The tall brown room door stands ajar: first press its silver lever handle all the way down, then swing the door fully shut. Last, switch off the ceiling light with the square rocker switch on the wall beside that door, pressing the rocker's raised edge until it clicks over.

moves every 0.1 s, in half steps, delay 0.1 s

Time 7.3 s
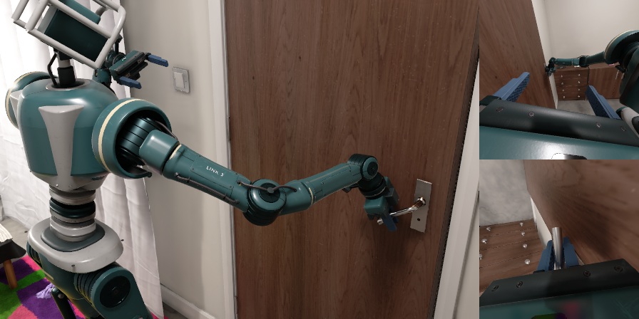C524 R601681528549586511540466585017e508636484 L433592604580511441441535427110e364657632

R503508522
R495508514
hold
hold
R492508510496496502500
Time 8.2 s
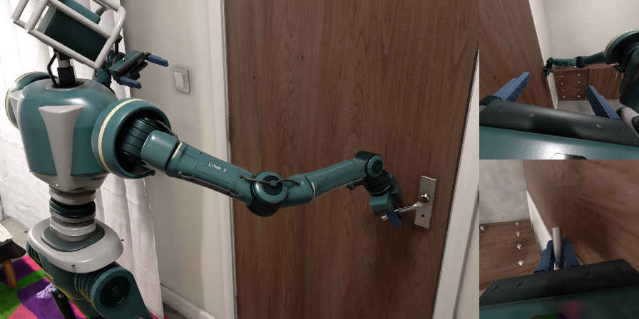C524 R604681531549586512537466586017e510635492 L433592604580511441441535427110e364657632

R501508518
R501508518
R501508518496494500500
R500502502500500500500
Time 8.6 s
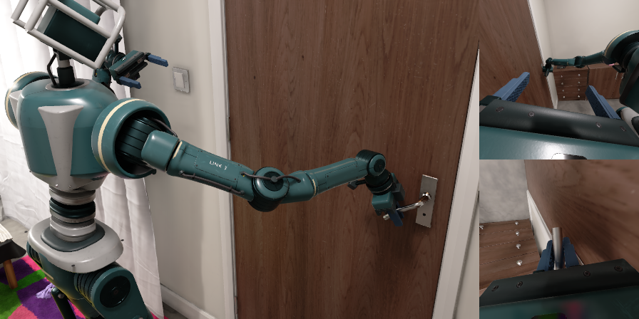C524 R605682532549587512537467587018e511634495 L433592604580511441441535427110e364657632

hold
R500502500
hold
hold
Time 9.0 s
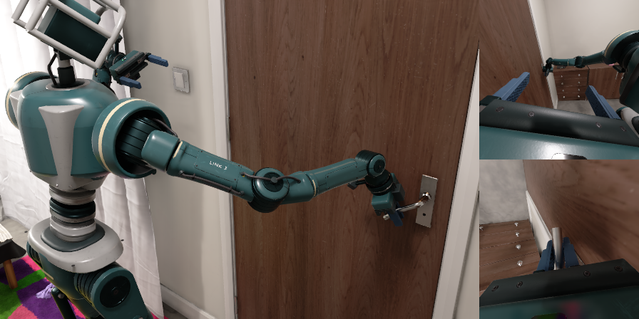C524 R605681532549586512538466586017e511634494 L433592604580511441441535427110e364657632

hold
R496494506504500504500
R493484512512504509500
R489474517519508513500
R487466519523512517500
